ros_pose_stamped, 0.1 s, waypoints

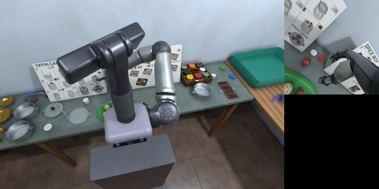R 480 41 176, -1 -1 -100, 99 -17 -1, 59, tips 13 3 105, 20 74 106, 6 75 105, -8 33 55. Base. Camera -244 -12 916, 62 -10 -78, -20 -98 -2
pose: {position: {x: 0.4795, y: 0.0406, z: 0.1764}, orientation: {x: -0.763, y: -0.646, z: 0.007, w: 0.001}}
gripper: {position: 0.0587}
thumb: {thumb_x: 0.0126, thumb_y: 0.0035, thumb_z: 0.1048}
index: {index_x: 0.0203, index_y: 0.0745, index_z: 0.1057}
middle: {middle_x: 0.0057, middle_y: 0.0751, middle_z: 0.1050}
ring: {ring_x: -0.0082, ring_y: 0.0335, ring_z: 0.0551}
base: {forward: 0.0000, left: 0.0000, turn_left: 0.000}

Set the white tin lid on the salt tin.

pose: {position: {x: 0.4790, y: 0.0394, z: 0.1761}, orientation: {x: -0.758, y: -0.652, z: 0.007, w: 0.001}}
gripper: {position: 0.0594}
thumb: {thumb_x: 0.0117, thumb_y: 0.0046, thumb_z: 0.1045}
index: {index_x: 0.0200, index_y: 0.0748, index_z: 0.1056}
ring: {ring_x: -0.0082, ring_y: 0.0335, ring_z: 0.0552}
base: {forward: -0.0022, left: 0.0324, turn_left: 0.000}
